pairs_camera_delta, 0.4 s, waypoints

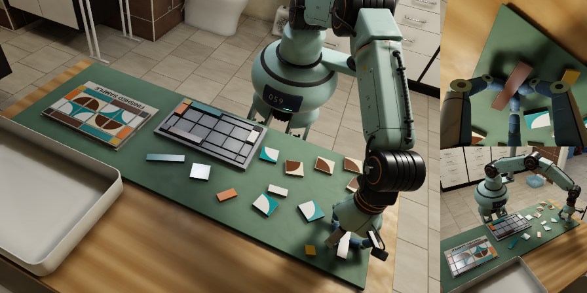R 276 214 737, -10 69 72, -91 -36 22, 21, tips 0 -24 133, 12 10 131, -13 10 131. Base. Camera 1516, 9 -69 -72

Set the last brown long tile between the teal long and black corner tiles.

position x=+0 y=-4 z=-4 grip=-15 thumb thumb_x=+0 thumb_y=+8 thumb_z=-4 index index_x=-2 index_y=-7 index_z=-3 middle middle_x=+2 middle_y=-6 middle_z=-3 | base forward=+0 left=+0 turn_left=+0.0
